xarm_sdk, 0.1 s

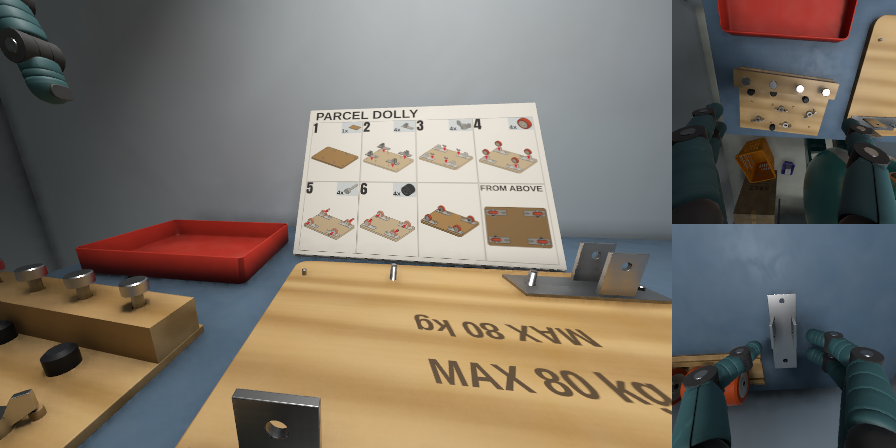R 498 -551 82, 1 0 -100, 100 -1 1, 49, tips 0 -33 145, 12 32 146, -12 32 146. L 328 292 209, 0 0 -100, 0 -100 0, 126, tips 0 75 145, 12 -74 147, -12 -74 147. Base. Camera 190 12 154, 96 12 -25, 13 -99 0
right.set_servo_cartesian([498.5, -550.8, 81.8, 179.4, 0.0, 89.5])
right.set_gripper_position(327)
right.move_thumb(0.0, -33.4, 145.1)
right.move_index(11.5, 31.9, 146.4)
right.move_middle(-11.5, 32.5, 146.5)
left.set_servo_cartesian([328.0, 292.1, 208.6, 180.0, 0.0, 0.0])
left.set_gripper_position(850)
left.move_thumb(0.0, 75.1, 145.4)
left.move_index(11.5, -74.0, 146.6)
left.move_middle(-11.5, -74.0, 146.6)
base.move(0.0, 0.0, 0.0)

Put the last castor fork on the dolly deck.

right.set_servo_cartesian([498.3, -549.8, 57.7, 179.4, 0.0, 89.5])
right.set_gripper_position(331)
right.move_thumb(0.0, -33.3, 145.1)
right.move_index(11.5, 32.0, 146.4)
right.move_middle(-11.5, 32.6, 146.4)
left.set_servo_cartesian([328.0, 292.0, 208.5, 180.0, 0.0, 0.0])
base.move(-0.1, 0.1, 0.0)
